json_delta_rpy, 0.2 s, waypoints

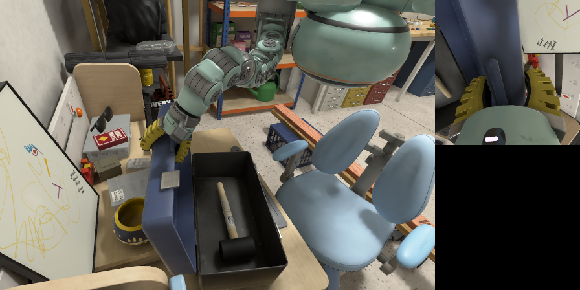R 321 561 294, 40 35 -85, 72 45 52, 55. Camera 41 879 649, 31 -71 -63, -90 -44 6

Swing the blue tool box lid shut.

{"arm": {"position": {"x": -38.7, "y": -20.7, "z": 7.5}, "rotation": {"roll": 1.5, "pitch": -2.6, "yaw": -0.1}, "grip": 0.58}}
